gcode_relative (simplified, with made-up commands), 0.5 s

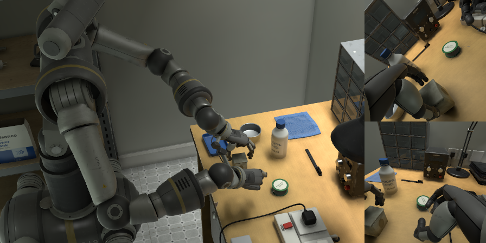R 616 -302 101, 11 58 -81, 98 -19 0, 14, tips 14 21 91, 14 58 92, 5 37 62, -9 33 55, -18 32 50. L 619 -170 66, 2 0 -100, -100 4 -2, 54, tips 12 -5 105, 20 -72 106, 6 -72 106, -8 -34 53, -18 -33 48. Camera 263 -1421 1352, 10 75 -65, 98 -19 -6

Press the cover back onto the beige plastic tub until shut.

T1 G91 G1 X0.0 Y0.0 Z0.0 A0.0 B0.0 C0.0 S14.4
T2 G91 G1 X0.8 Y-1.1 Z11.7 A-2.4 B1.0 C1.8 S54.6
T2 M100 (ring) 0.2 0.3 1.2
T2 M100 (little) -0.2 -0.1 1.0
